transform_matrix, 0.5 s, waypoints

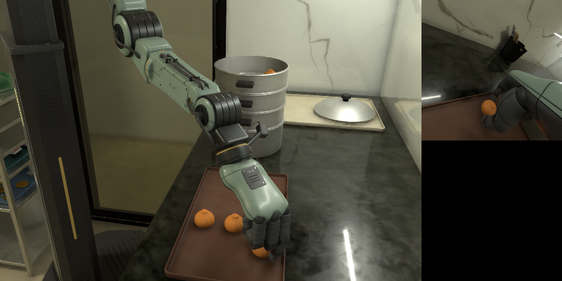R 133 -689 840, 0 -3 -100, 0 -100 3, 24, tips 20 25 149, 20 86 150, 8 52 89, -13 48 79. Base. Camera -247 -1131 1336, 46 77 -44, 86 -52 0
matrix: 1.000 0.003 0.003 0.133 0.003 -1.000 -0.027 -0.689 0.003 0.027 -1.000 0.840; gripper: 0.024; thumb: 0.020 0.025 0.149; index: 0.020 0.086 0.150; middle: 0.008 0.052 0.089; ring: -0.013 0.048 0.079
base: 0.000 0.000 0.000

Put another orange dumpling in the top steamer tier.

matrix: 1.000 -0.006 -0.005 0.133 -0.006 -1.000 -0.023 -0.689 -0.005 0.023 -1.000 0.843; gripper: 0.005; thumb: 0.020 0.033 0.147; index: 0.021 0.077 0.149; middle: 0.008 0.052 0.085; ring: -0.013 0.048 0.075
